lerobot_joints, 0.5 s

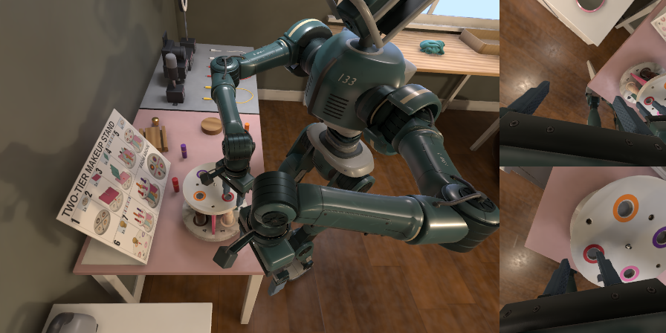R joints 85 -3 -93 73 -95 87 58, 449 87 180, 0 -3 -100, 32 -95 3, 46. L joints 107 53 -98 82 -81 97 -151, 514 339 324, 0 0 -100, 0 -100 0, 110. Torso joints 443. Base. Camera 664 507 836, -35 -57 -74, -89 45 8
{"right_j1.pos": 84.9, "right_j2.pos": -2.9, "right_j3.pos": -92.8, "right_j4.pos": 73.1, "right_j5.pos": -94.7, "right_j6.pos": 87.5, "right_j7.pos": 57.8, "right_grip.pos": 42, "left_j1.pos": 106.7, "left_j2.pos": 53.3, "left_j3.pos": -97.8, "left_j4.pos": 82.4, "left_j5.pos": -80.9, "left_j6.pos": 96.8, "left_j7.pos": -151.0, "left_grip.pos": 100, "t1.pos": 442.8, "forward.pos": 0.0, "left.pos": 0.0, "turn_left.pos": 0.0}

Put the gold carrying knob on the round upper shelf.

{"right_j1.pos": 88.0, "right_j2.pos": 13.5, "right_j3.pos": -90.9, "right_j4.pos": 87.9, "right_j5.pos": -94.3, "right_j6.pos": 89.0, "right_j7.pos": 67.7, "right_grip.pos": 47, "left_j1.pos": 106.6, "left_j2.pos": 53.3, "left_j3.pos": -97.8, "left_j4.pos": 82.4, "left_j5.pos": -80.9, "left_j6.pos": 96.8, "left_j7.pos": -151.0, "left_grip.pos": 100, "t1.pos": 442.8, "forward.pos": -0.1, "left.pos": -0.1, "turn_left.pos": 0.0}
